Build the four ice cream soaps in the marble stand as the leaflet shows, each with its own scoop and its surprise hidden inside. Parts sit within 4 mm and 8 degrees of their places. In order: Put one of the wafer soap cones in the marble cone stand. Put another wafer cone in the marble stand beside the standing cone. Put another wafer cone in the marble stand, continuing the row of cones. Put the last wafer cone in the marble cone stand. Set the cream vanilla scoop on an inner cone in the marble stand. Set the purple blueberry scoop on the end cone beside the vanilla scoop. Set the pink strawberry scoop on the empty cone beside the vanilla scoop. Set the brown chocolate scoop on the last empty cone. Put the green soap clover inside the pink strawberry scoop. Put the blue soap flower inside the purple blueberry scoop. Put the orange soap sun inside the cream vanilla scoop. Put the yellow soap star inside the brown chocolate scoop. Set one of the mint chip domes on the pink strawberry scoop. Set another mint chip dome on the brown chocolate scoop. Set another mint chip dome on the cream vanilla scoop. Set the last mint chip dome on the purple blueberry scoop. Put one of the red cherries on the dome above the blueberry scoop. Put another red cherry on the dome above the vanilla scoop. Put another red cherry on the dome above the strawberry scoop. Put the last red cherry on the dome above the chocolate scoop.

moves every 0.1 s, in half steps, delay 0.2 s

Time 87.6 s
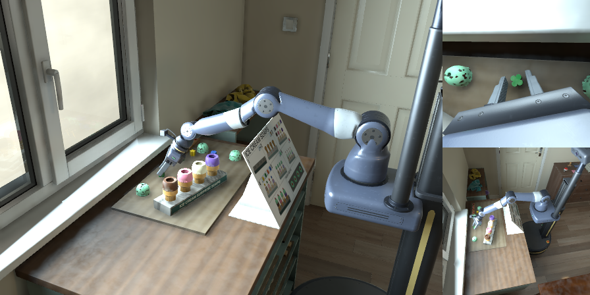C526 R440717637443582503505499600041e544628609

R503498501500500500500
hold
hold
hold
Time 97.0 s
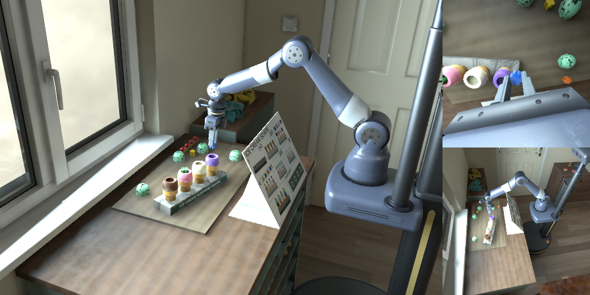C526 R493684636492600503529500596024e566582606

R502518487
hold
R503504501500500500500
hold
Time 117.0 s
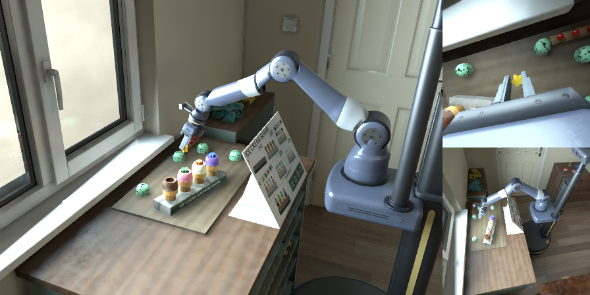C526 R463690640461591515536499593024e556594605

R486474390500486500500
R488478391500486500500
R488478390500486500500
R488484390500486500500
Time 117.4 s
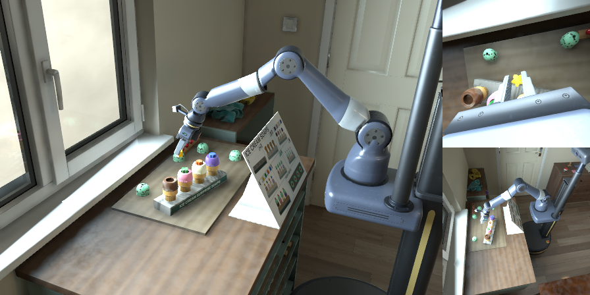C526 R460684616459591511525499597024e557588594

R488492391498486501500
R489502400498486501500
R490514414500488500500
R495524451500492500500
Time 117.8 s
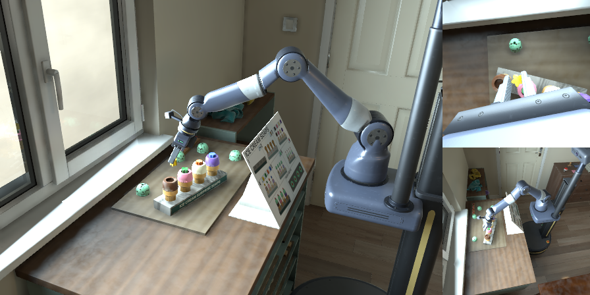C526 R456681592458591507515499599024e556587583

R500524483
R502514499
hold
R503498501
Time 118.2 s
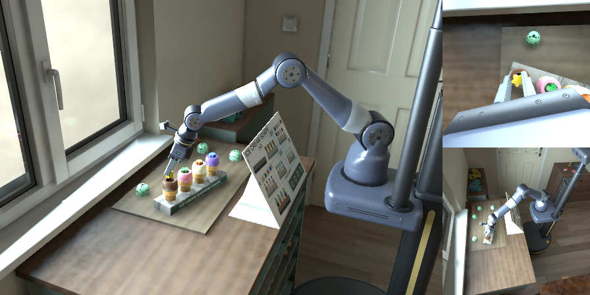C526 R455686579458591504509499600024e554590578

hold
hold
hold
R503496503
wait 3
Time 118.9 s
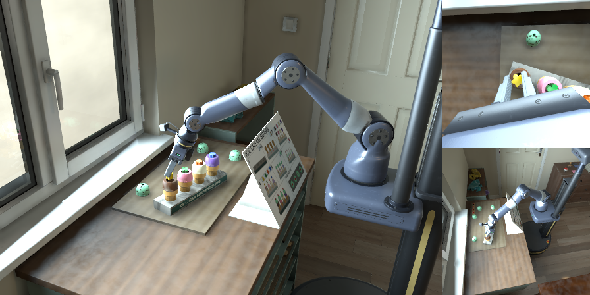C526 R455687579458591504509500600024e554591578

R503502501
R503508503
R503516503
R503522501
R503518501
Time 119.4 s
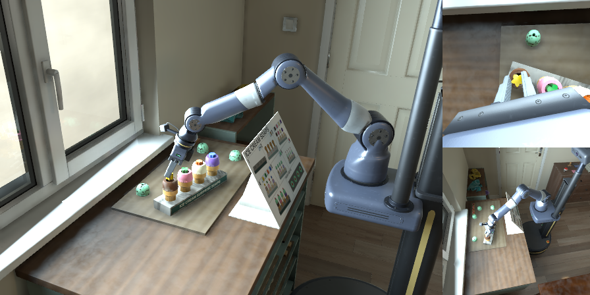C526 R455688580458591504509500600024e553591578

R503510501
hold
hold
R503498501500500500514
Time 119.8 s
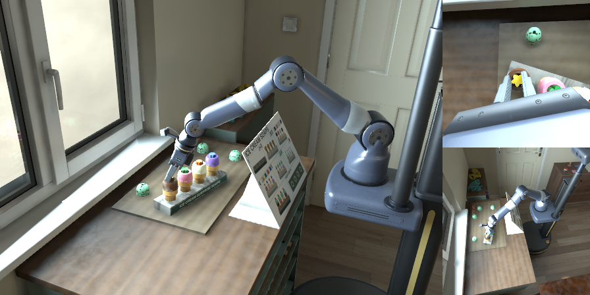C526 R455691580458591504509500600024e552593578

hold
hold
hold
hold
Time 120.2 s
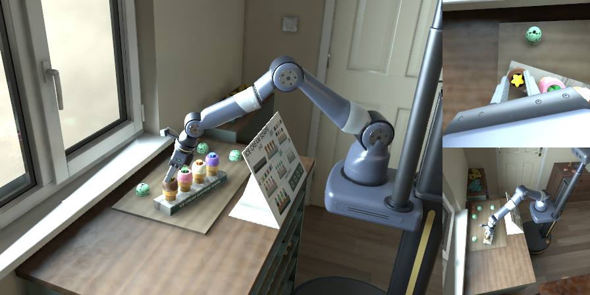C526 R455692580458591504509500600038e552593578

hold
R503476503
R503458509499502503500
R504458539500510506500
R501472572501518508500
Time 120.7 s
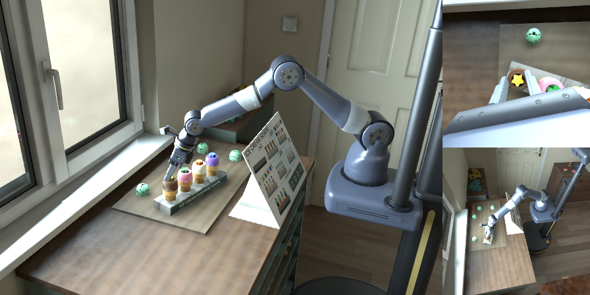C526 R454688580458591504509500600038e553592578

R501488596502520510500
R500498606502522510505
R502504610504524511500
R501510608504524511510
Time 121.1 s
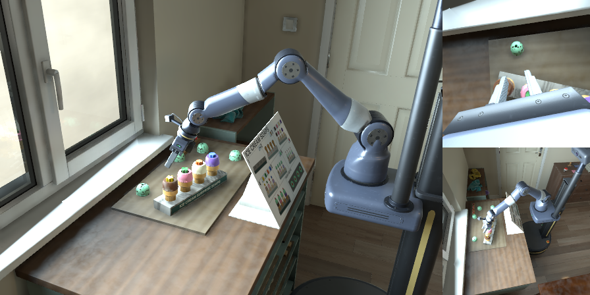C526 R454684597453588511522500598038e555588583

R501514608504524511500
R501516608504524511505
R501518608504524511500
R500520606506524511505
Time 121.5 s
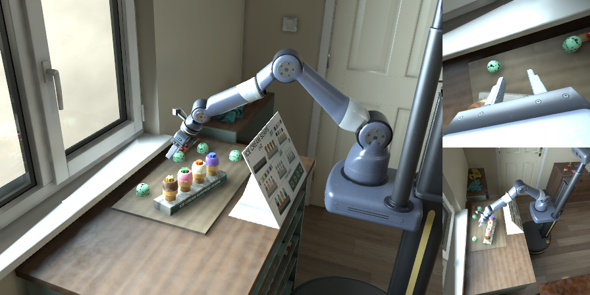C526 R454687620449583522539500592053e555590592

R500522604506524511500
R501524604505524509500
R502528606507524508500
R502532606508524510500
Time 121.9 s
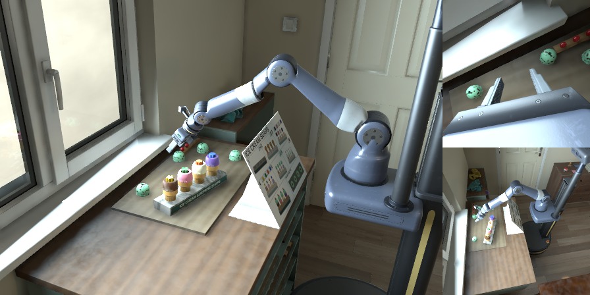C526 R454692644448578534555500583059e553597601

R503536601508522510500
R502538593507520508503
R501538568506516506500
R501534538504510505500
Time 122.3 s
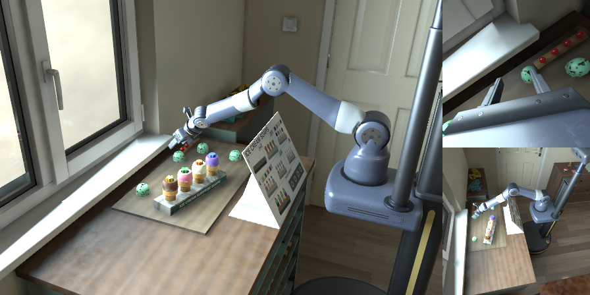C526 R455700667451573547569500572059e550608610

R502518516
R502504506500502500500
R502498499
hold
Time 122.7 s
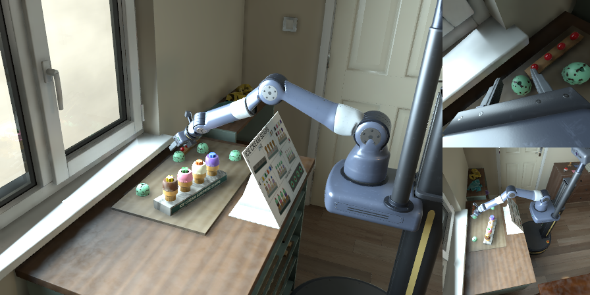C526 R455706675452571552574500568062e549618615

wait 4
R501498497
hold
hold
hold
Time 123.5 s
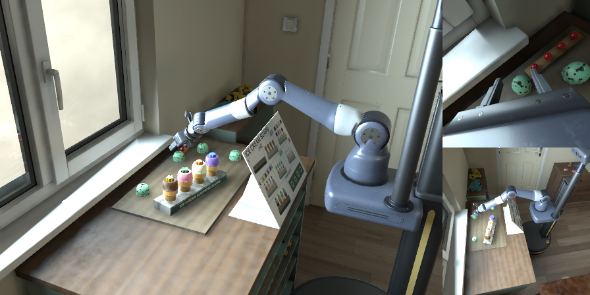C526 R455706674452571552574500567062e548618614

R504518501
R505538502
R505548502
R503546503
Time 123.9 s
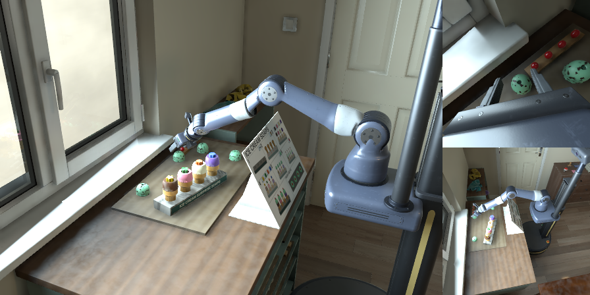C526 R455709674453571552574500567062e548619614

R503538501
R502524499
R502510499
hold
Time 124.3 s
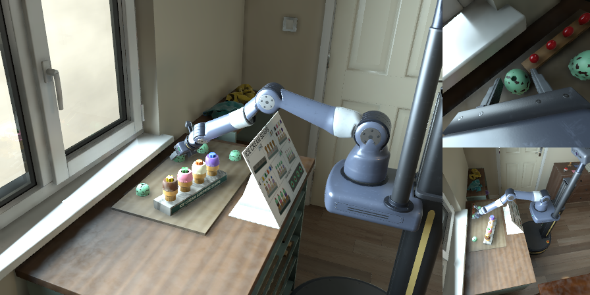C526 R455718675453571552574500567062e547627615

hold
R502500499501500502486
hold
hold
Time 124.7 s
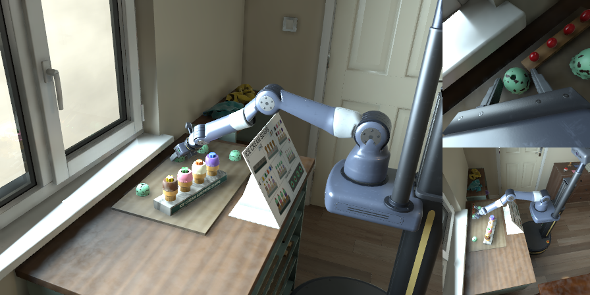C526 R455719675452571552574500567062e547628615

hold
R500500500
hold
hold
R501472497500498500496
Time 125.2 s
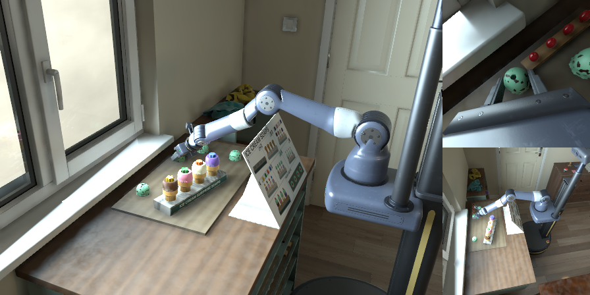C526 R455719675452570553574500567051e547628615

R502442493
R506414476
R512408455
R513412436
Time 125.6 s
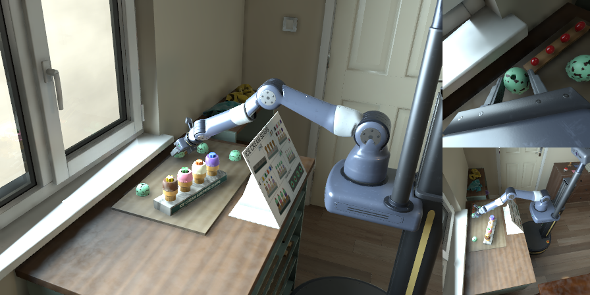C526 R455711673452570552574500568051e547622615

R516424422
R519438410
R519448406
R519458400
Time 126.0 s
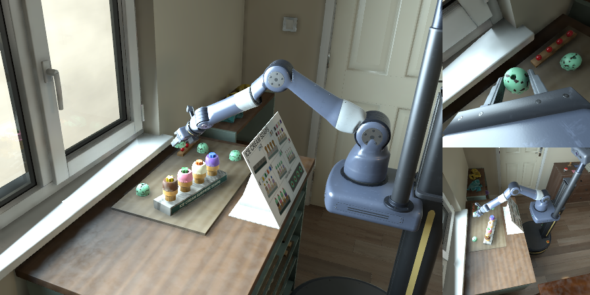C526 R458693658452570552574500568051e551603606

R520466397
R519474395
R519478395
R519486395
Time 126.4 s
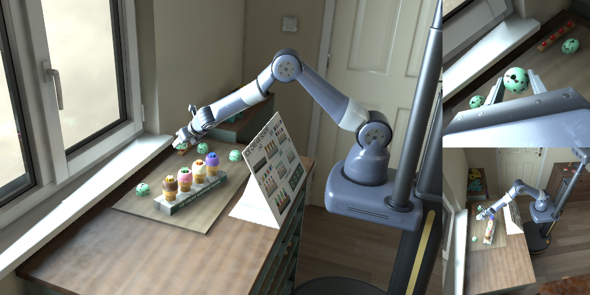C526 R461685636452570552574500568051e555591594

R521490393
R519498395
R520504401
R514512422
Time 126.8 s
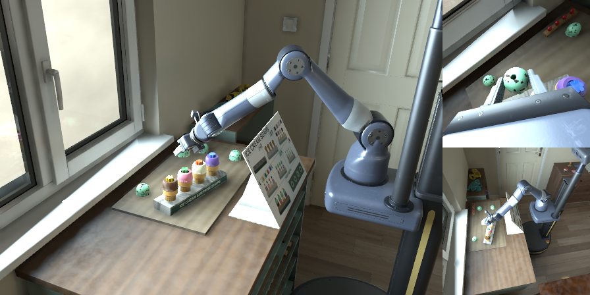C526 R464682615452570553574500568051e558585581

R511518449
R506514476
hold
hold
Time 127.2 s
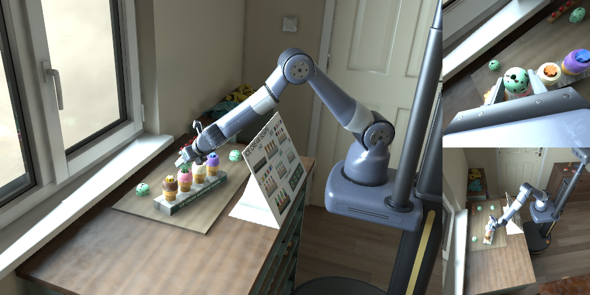C526 R467685597452570553574500568051e558585572

hold
hold
hold
R503496503
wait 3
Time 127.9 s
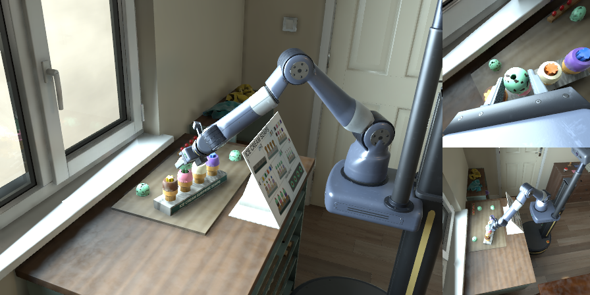C526 R467685597452570552574500568051e558585572

R503504501
R503508501
R502514499
R502518499
R503516501
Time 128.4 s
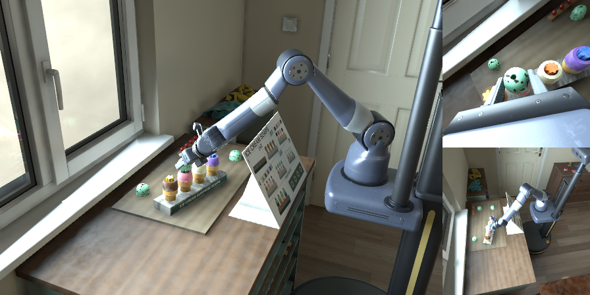C526 R467687597452570552574500567051e557586572

R503510501
hold
R503498501
hold
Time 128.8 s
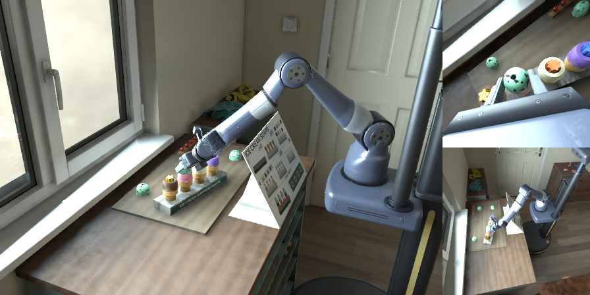C526 R467690597452570553574500567051e556588572

hold
R503498501500502500510
hold
R503498501500500500500
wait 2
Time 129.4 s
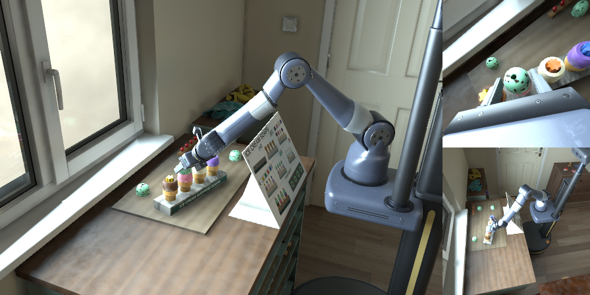C526 R467690597452570553574500567061e556588571

hold
R503480501
R503458501
R503440501
R503432501
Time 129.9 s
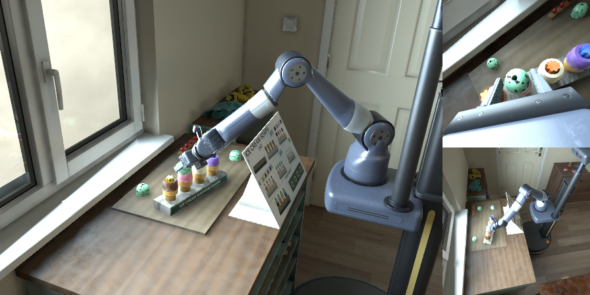C526 R467687597452570553574500567061e556587572

R503440501
R503458501
R503478501
hold
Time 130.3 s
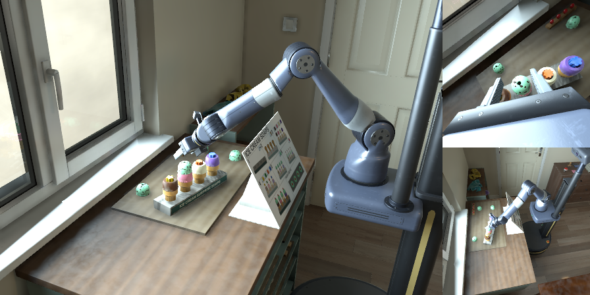C526 R467675597452570553574500567061e562581572

hold
hold
B500503500
B500511500
B500523500
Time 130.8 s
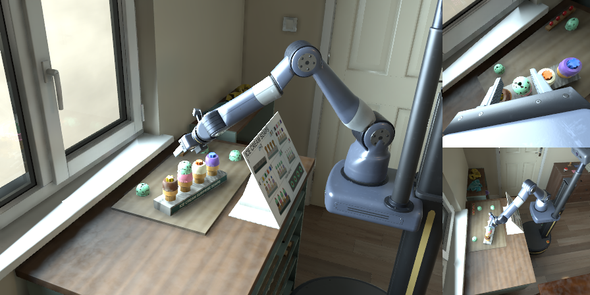C526 R467673597452570553574500567061e563579572

B500535500
B501545499
B501553499
B501559500
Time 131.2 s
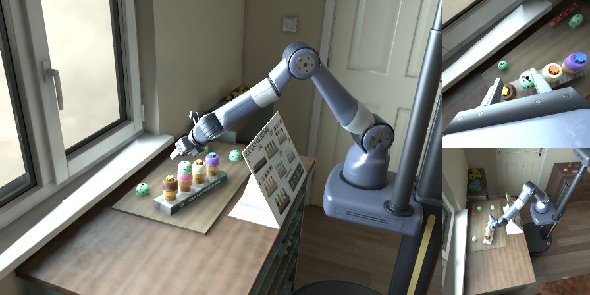C526 R464673589452570553574500567061e559579564

B500562500
B500563499
B501563499
B501560500
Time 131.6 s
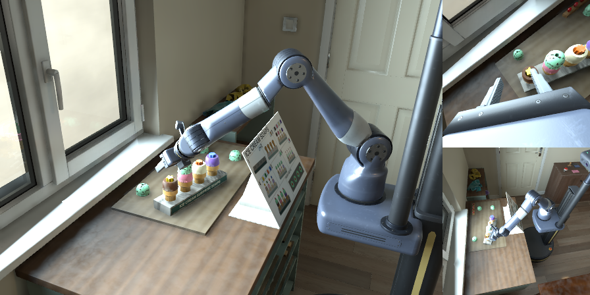C526 R454673566452570553574500567061e549579541

B500553500
B500545499
B500537499
B500526500
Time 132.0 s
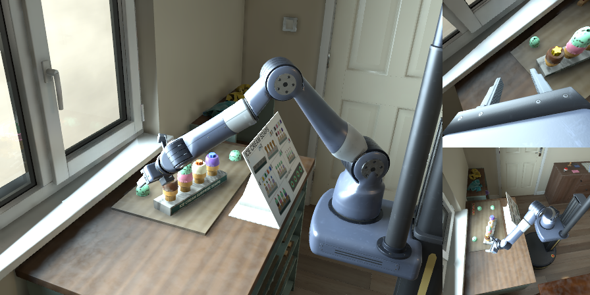C526 R443673541453570553574500567061e539579517

B500513500
hold
hold
hold
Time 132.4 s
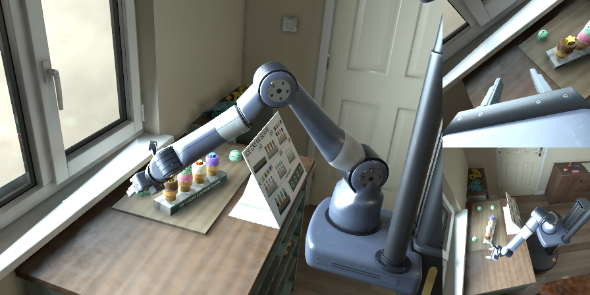C526 R439673531453570553574500567061e534579506

hold
hold
hold
hold
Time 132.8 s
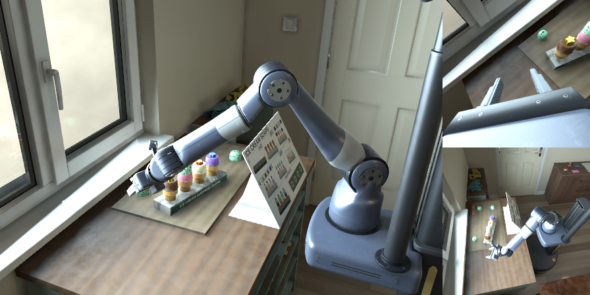C526 R439673531453570553574500567061e534579506

R498496524499502498500
R495494549497504499500
R489506574495504498500
R485520593494504496500
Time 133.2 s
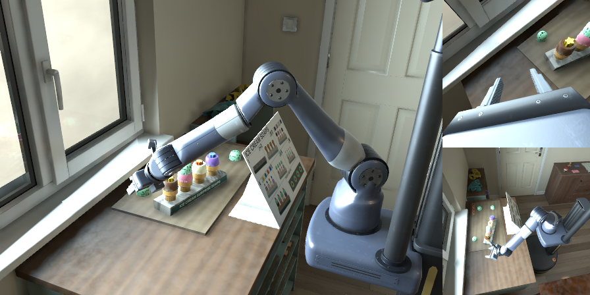C526 R438673534454571553575499566061e534580507

R484532602496506495500
R483536600495506498503
R483538600495506498500
R485538599494508496500
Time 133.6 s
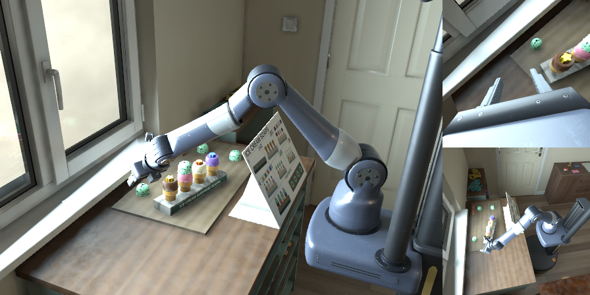C526 R435678554458574552578500563061e530584517

R485542599494508496500
R485544597495506498503
R484546595497506497500
R485546593496506495500
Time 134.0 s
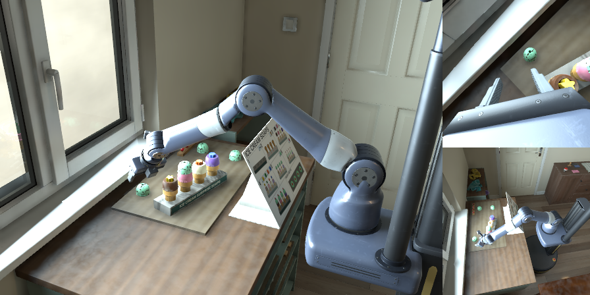C526 R431688576463578551581500559067e524595529

R484552591495506498500
R486552584495506498500
R489548564
R495538538497502499500
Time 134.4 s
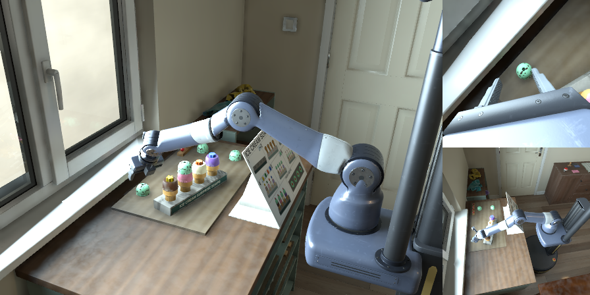C526 R428699597468581549584500555067e519611540

R498520518
hold
hold
hold
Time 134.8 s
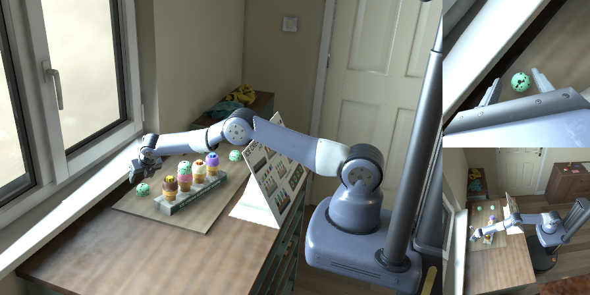C526 R426707604470582548585500553067e517625546

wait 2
R506518498
R509536497
R510548498
R504548500
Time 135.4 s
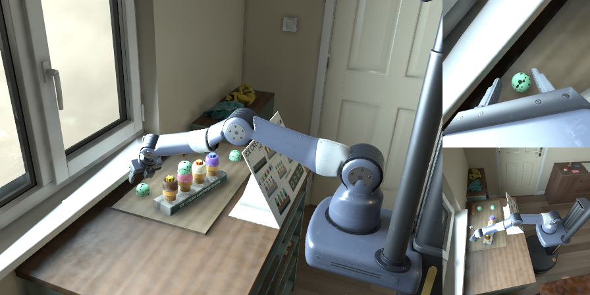C526 R427708604469582548584500553067e517626546

R502538499
R502524499
R502510499
hold
